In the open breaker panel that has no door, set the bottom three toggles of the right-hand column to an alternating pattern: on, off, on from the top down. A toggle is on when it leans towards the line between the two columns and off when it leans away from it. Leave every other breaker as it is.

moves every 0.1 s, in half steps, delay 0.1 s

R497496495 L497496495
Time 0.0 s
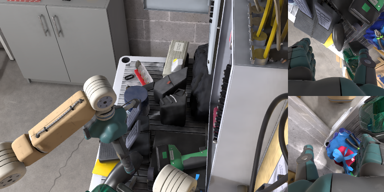C550 R511736328499600501441499580156t500404681i543593684m514593684r486593684l457593684e465697264 L464736395499600500559501419157t500597680i543407683m514407683r486407683l457407683e396699357

L504488507505504497500
L515478529515512491500
L528464551527522484500
L540454568537530479500
L546446576542534474500
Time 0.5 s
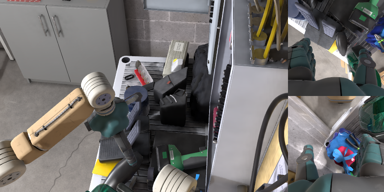C550 R511736328499600500441499580156t500404681i543593684m514593684r486593684l457593684e465697264 L469731404508599513549508413157t500597680i543407683m514407683r486407683l457407683e396698358

L551442575544534472500
L551442567544534472500
L549440558544534472500
L548440546544534472500
L548440537545536470500
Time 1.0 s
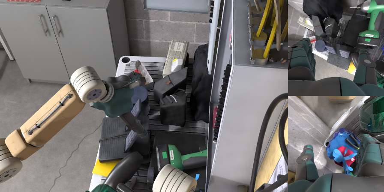C550 R511736328499600500441499580156t500404681i543593684m514593684r486593684l457593684e465697264 L484717424540582542524534409157t500597680i543407683m514407683r486407683l457407683e392699361

L547438525545536470500
L544438514542534472500
L543438501542534472500
L542438490543534470500
L539440479543536470500
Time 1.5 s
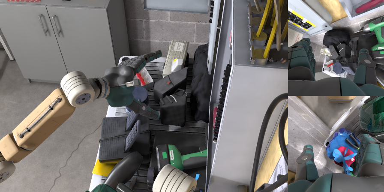C550 R511736328499600500441499580156t500404681i543593684m514593684r486593684l457593684e465697264 L497700429572549549508565424157t500597680i543407683m514407683r486407683l457407683e385705361

L537440468542536472500
L534440457542536472500
L531442444542536472500
L525448436541534471500
L522454431538532475500
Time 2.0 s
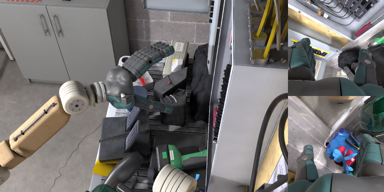C550 R511736328499600500441499580156t500404681i543593684m514593684r486593684l457593684e465697264 L508685419594511532505588453157t500597680i543407683m514407683r486407683l457407683e379711360

L519458428535530476500
L518460424535530476500
L517464420535530478500
L517466418533530478500
L515468419530528479500
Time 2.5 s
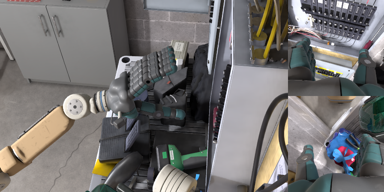C550 R511736328499600500441499580156t500404681i543593684m514593684r486593684l457593684e465697264 L514675399599484504516597483157t500597680i543407683m514407683r486407683l457407683e379713357

L511474433525524484500
L507480448518518488500
L502488468510510494500
L500494485502504499500
hold
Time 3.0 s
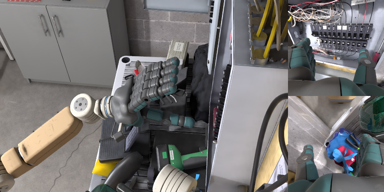C550 R511736328499600500441499580156t500404681i543593684m514593684r486593684l457593684e465697264 L516670386595474485526597496157t500597680i543407683m514407683r486407683l457407683e383712355

hold
L498496493
L500496492
L516494479
L536492464
L547490461
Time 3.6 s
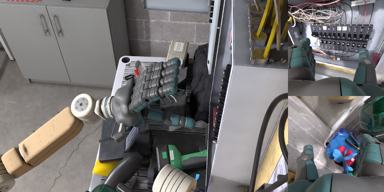C550 R510735328499600500441499580156t500404681i543593684m514593684r486593684l457593684e465697264 L517670385595474485526597496157t500597680i543407683m514407683r486407683l457407683e385712354

R500498494 L545492470
L538494483
L532496490
L525494490
R497496497 L521494491
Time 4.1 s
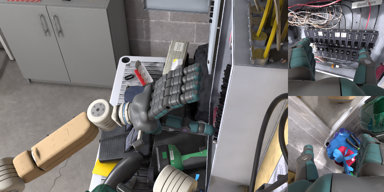C550 R511736328499600500441499580156t500404681i543593684m514593684r486593684l457593684e465698264 L530669379595474485526596496157t500597680i543407683m514407683r486407683l457407683e394707351

L514494487
L509494482
L503494474
L500494467
L498494460
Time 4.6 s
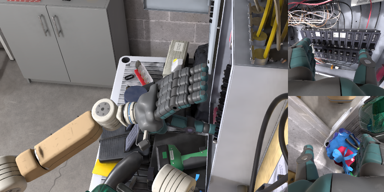C550 R510736328499600500441499580156t500404681i543593684m514593684r486593684l457593684e465697264 L532669379596475486525597498157t500597680i543407683m514407683r486407683l457407683e397705350

R498496493 L498492454
L497492456
L500492461
hold
hold
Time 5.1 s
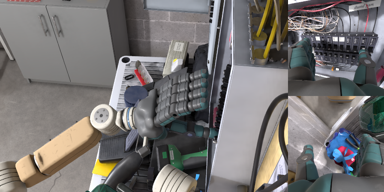C550 R511736328499600500441499580156t500404681i543593684m514593684r486593684l457593684e465698263 L532670375596476486525597501157t500596680i543407683m514407683r486407683l457407683e396708347

L493494494
L482494506
L465494507
L445494506
R494496498 L426494514
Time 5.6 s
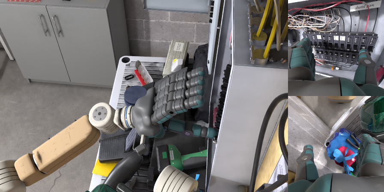C550 R511736328499600500441499581156t500404681i543593684m514593684r486593684l457593684e465698263 L529669376596474485525597497157t500596680i543407683m514407683r486407683l457407683e394709349

L415494517
L413496519
L417496518
L435496512
L453496504
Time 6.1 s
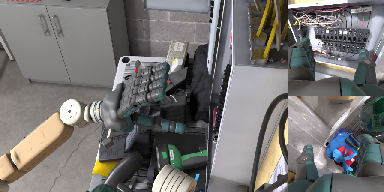C550 R510736328499600500441499580156t500404681i543593684m514593684r486593684l457593684e465697264 L508670382596474486525597496157t500596680i543407683m514407683r486407683l457407683e376718354

L475496500
hold
hold
R499496498
hold
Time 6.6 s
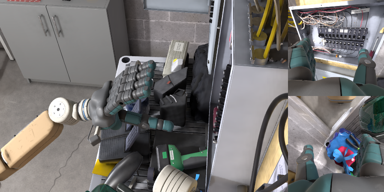C550 R511736328499600500441499580156t500404681i543593684m514593684r486593684l457593684e465697263 L502670384595474485525597496157t500596680i543407683m514407683r486407683l457407683e371719356

hold
hold
L498494493
L498490491
L498492491
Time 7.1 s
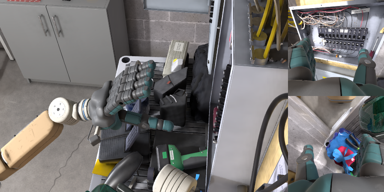C550 R511736328499600500441499580156t500404681i543593684m514593684r486593684l457593684e465697264 L501670383595474485526597496157t500596680i543407683m514407683r486407683l457407683e371719356

hold
hold
hold
hold
hold
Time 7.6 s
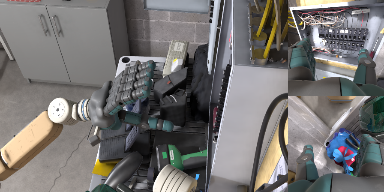C550 R511736328499600500441499580156t500404681i543593684m514593684r486593684l457593684e465697264 L501669383595474485526597496157t500596680i543407683m514407683r486407683l457407683e371719355

hold
hold
hold
hold
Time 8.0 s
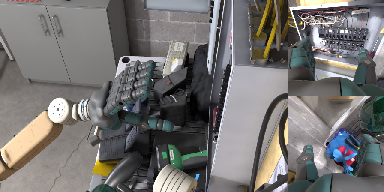C550 R511736328499600500441499580156t500404681i543593684m514593684r486593684l457593684e465697264 L501669383595474485526597496157t500596680i543407683m514407683r486407683l457407683e371719355

hold
hold
hold
hold
hold
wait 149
done
